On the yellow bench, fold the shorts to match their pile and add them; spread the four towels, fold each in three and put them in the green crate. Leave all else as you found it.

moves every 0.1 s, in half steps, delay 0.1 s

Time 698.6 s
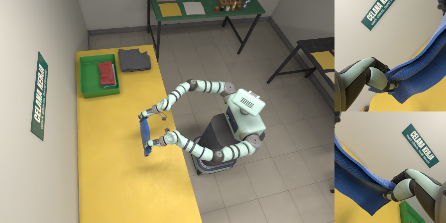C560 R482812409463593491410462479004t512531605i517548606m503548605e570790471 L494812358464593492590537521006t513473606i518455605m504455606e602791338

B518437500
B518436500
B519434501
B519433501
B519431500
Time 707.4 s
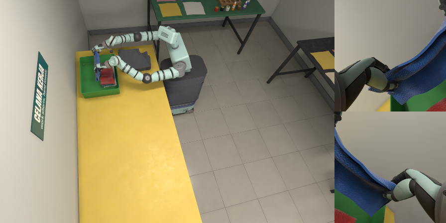C560 R367836576456589489414455477004t513531605i517548606m503548606e455831638 L380835526456589488586546523006t513473605i518455605m504454606e486836517

R498514502 L500518502
R498518500 L500522502
R498520500 L500522502
R500522502 L502524500
R504522501 L504524499
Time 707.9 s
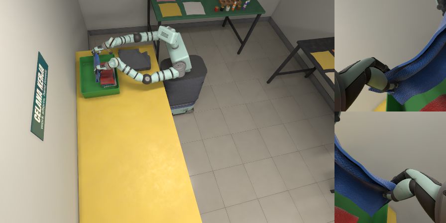C560 R365840576456589489414455478004t512531605i517548606m503548606e455833638 L379841526456589488586546523006t513473605i518455605m504454606e486839517

R505520503 L504522501
R505520503500500498500 L504524501
R507520503 L507524503
R515516504 L515518504502500498500
R523510506500500498500 L523512504501500496500
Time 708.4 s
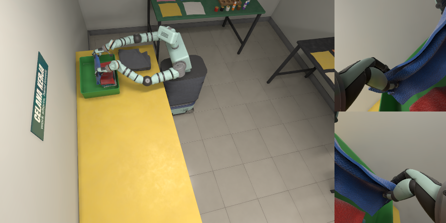C560 R365847576457589489413455478004t512531605i517548606m503548605e455838639 L379849526456589488586546522006t513473605i518455605m504454606e487844516

R530504509501500496500 L526504508501500496500
R530504509501500494500 L528502508501500496500
R530502507501500494500 L528500508501500496500
R528504508501500494500 L525502506501500494500e505502491
R528504509501500494500e498506514 L525504506501500494500
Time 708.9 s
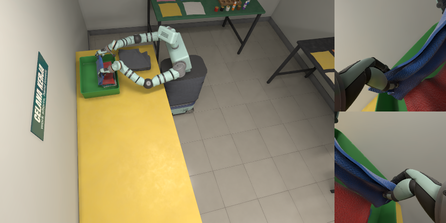C560 R372850578460591489412459477004t512531605i517548606m503548605e454843644 L385852527459591489588542523006t513473605i518455605m504454606e489848512

R528506509501500494500 L525504506501500494500
R528508508501500494500 L523504506501500494500
R525510506501500494500 L523508506501500494500
R523512506503500495500 L523510506503500493500
R523512506503500495500 L521510507
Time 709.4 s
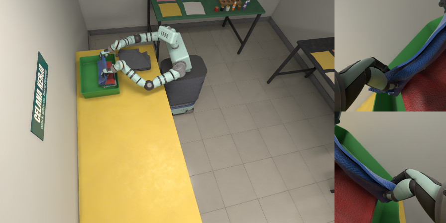C560 R379853580465593490410464477004t512531605i517548606m503548605e453846649 L392854529464593490590537524006t513473606i518455605m504455606e491849509

R523514506501500494500 L519510507501500496500
R521516507 L519512505501500494500
R517518507501500496500 L519514505501500494500
R517520505501500494500 L517514505501500494500
R515514504501500494500 L512512502501500494500
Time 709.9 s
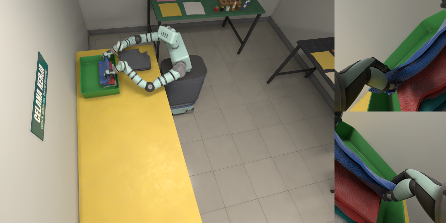C560 R384858581469595492408468476004t513530605i517547606m503547605e454850652 L397858530469595492592532524006t513473606i518455605m504455606e493853507

R511508502501500496500 L509508503501500496500
R506504501
hold
R502496502
hold
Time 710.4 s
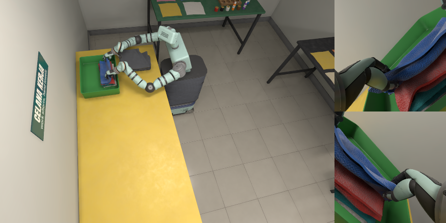C560 R386861581472596493407471476004t513530605i517547606m503547605e454852652 L398861531472596493592529524006t513473606i518455605m504455606e493854507

hold
hold
R502496502
R500496502 L502496502
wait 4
R504496501500500498500t501514495i500493497m501497499 L504496501t501484495i499506498m500504498
R506494501t501500499i501505500m500507501 L506496501500500498500t500498498i500493500m500492500
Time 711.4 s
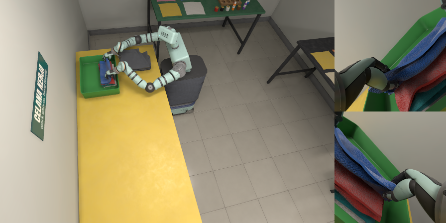C560 R386861581472596493407471476004t513530605i517547606m503547605e454852652 L398861531472596493592529524006t513473606i518455605m504455606e493854507

R509494503502500498500t500484499i501518500m500519500 L508494501t500513499i500479501m500482500
R511494502501500496500t500478500i500522500 L511492502502500498500t500518499i500476500m500478500
R512492502t500477499i500520499m500518499 L511492502501500496500t500520499i499479499m500481499
R512492502500500498500t500488499i500510499m500509499 L511492502501500496500t500511499i499490499
R509494503501500496500m500505500 L511494502501500496500t500504500i500497500
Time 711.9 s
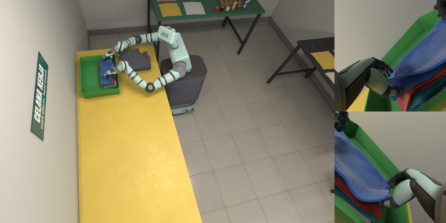C560 R388860582474596493407474476047t513510605i518570606m503568605e454851652 L400860531474596493593527524047t513491604i518430605m503432605e493853506

R507494503501500496500i500499500 L508494501501500496500m500499500
R509492503501500496500i500499500 L507494503
R509492503501500496500 L509492503501500496500
R509494503501500496500 L509492503
R509494503t500501500 L509492503499500496500
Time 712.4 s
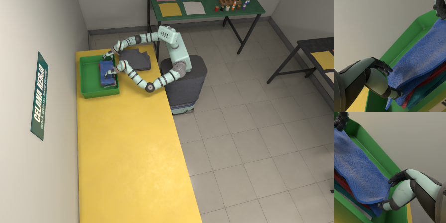C560 R390859582479598494406478476051t513507604i518570605m503571605e454851652 L402859532478597495594523525051t513492605i518429606m503429605e493853506

R509492503499500496500 L509494503499500496500
R509492503501500496500 L509492503501500496500
R511492502501500496500 L511492502501500496500
R511492504501500496500 L511492502501500496500
R511492504501500496500 L511494504501500496500
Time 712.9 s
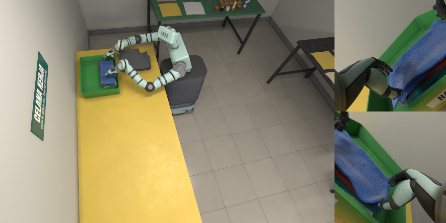C560 R392858583482598495405482475050t513508604i518570605m503571605e454850651 L404858532482598495595519525050t513492605i518429606m503429605e493851507

R511492502 L509494505501500496500
R509494503500500498500 L509492503
R507494503
R505494503500500498500 L504494501
R504496501 L504496501
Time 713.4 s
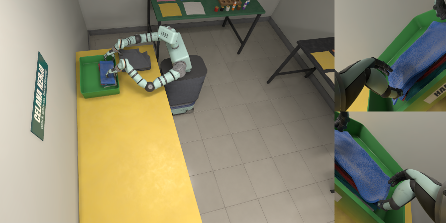C560 R393857583485599496404484475050t513508604i518570605m503571605e454849651 L405858532484599496595516525050t513492605i518429606m503429605e493851507

hold
hold
hold
R511492502502500498500 L509492505501500496500
R519488503503500495500 L517488507501500494500
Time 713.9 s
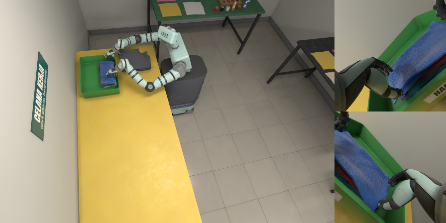C560 R394857583486599496404485475050t513508604i518570605m503571605e454849651 L406858533485599496596516525050t513492605i518429606m503429605e493851506

R519476507503500493500 L519474507501500492500
R516464510503500491500 L519462503502500489500
R510456509503500491500 L516456501503500491500
R505454507501500494500 L512454500501500494500
R503454508501500496500 L508454499501500496500
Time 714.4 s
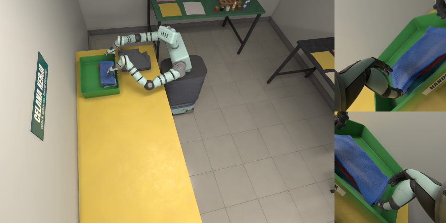C560 R397849585492600498404492475050t513508604i518570605m503571605e453845650 L410849533492600498596508525050t513492605i518429606m503429605e492846507

R501456508501500496500 L504456497501500496500
R503462506 L504462497
R503472504 L504472499500500498500
R503484504
L502492502
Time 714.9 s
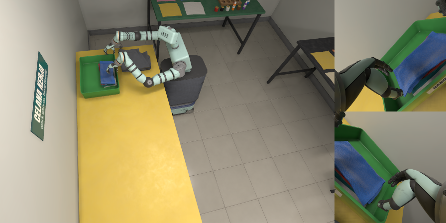C560 R397840586495600499403495475050t513508604i518570605m503571605e453838648 L411840533496600499597504525050t513492605i518429606m503429605e490838509

hold
hold
R504494501e500492500 L504496501
R506482501e506480499 L506482501500500502500e504484501
R507464503e513466494 L507462503e511460506
